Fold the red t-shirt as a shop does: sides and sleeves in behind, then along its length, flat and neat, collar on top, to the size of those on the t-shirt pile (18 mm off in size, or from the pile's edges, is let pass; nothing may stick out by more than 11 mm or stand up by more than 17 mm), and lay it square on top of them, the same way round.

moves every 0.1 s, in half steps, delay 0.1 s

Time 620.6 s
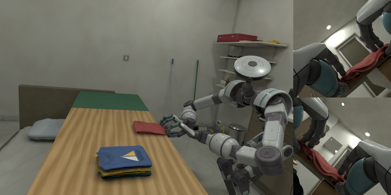C513 R548641618415547477459413471016t522539653i530577654m506573654e627631752 L555640582413548488549587489011t521456654i530418655m505432655e671622485

R499490498501500490500t500504500i500496500m500495500 L498488501501500490500t500494499m500506499
R497488499501500490500t499504500i500495500m500495500 L498490501501500490500t500494500
R497490499502500492500t499505500i500495500m500495500e487480501 L497492499501500490500t500494500
R499494498502500495500t500505500i500495500m500495500e489484501 Lt499493499
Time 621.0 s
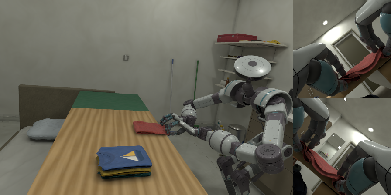C513 R547639617418553478454417470006t522543653i530572655m506567655e625629752 L554639582416554488555583489004t522452654i530418655m505436656e670619484

Rt500505500i500495500m500495500e496494500 Lt500490497i500505499m501506498
Rt500506500i500494500 L501502502502500499500t502478491i500514496m502510495
Rt500507499i500493499 Lt503467484i500521493m502515492
Rt500504499i500493499 L500500500t503466483i499519493m502516491
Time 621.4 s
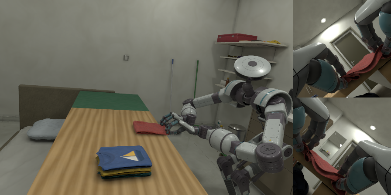C513 R547638617420556478452418469000t521546654i530568656m506563656e624627752 L554638582418556489557582490000t523447653i530423654m505436656e669617484

Rt501518494i499488496m501493496 Lt502468484
Rt503531488i499481492m501489494
Rt505540482i498475488m501486492
hold
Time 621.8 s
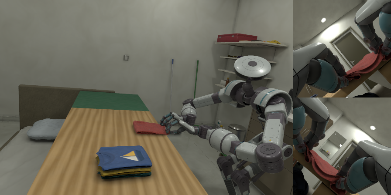C513 R547638617420556478452418469000t521547654i531565655m506562655e624627752 L554638582418556489557582490000t527445653i530424653m512435657e669617484

hold
hold
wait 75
R498494501501500497500 L500494500499500498500
R497486499502500495500 L497486499501500497500
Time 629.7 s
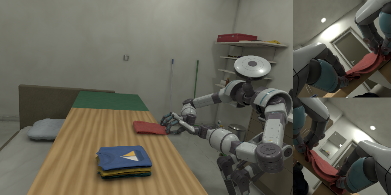C513 R547638617420556478452418469000t521548654i531565655m504559654e624627752 L554638582418556489557582490000t527445653i530424653m511435657e669618484

R496478500502500495500 L497478499502500495500
R497478499502500492500 L495476498502500492500
R496472500502500492500 L495472498501500490500e488472495
R493466499501500490500 L493470499501500490500e485468495
